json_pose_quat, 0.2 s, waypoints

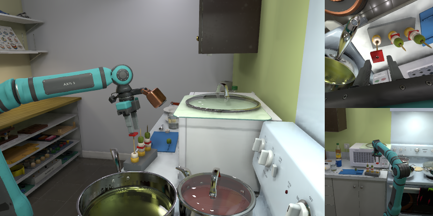R 476 135 187, 19 -5 -98, 31 95 1, 37. Base. Camera 642 -783 491, -5 97 -23, 100 5 -2
{"arm": {"position": [0.476, 0.135, 0.187], "rotation": [0.097, 0.158, 0.983, -0.011], "gripper": 0.037}, "base": [0.000, 0.000, 0.000]}

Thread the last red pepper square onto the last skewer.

{"arm": {"position": [0.476, 0.135, 0.188], "rotation": [0.024, 0.159, 0.987, -0.001]}, "base": [0.000, 0.001, 0.000]}
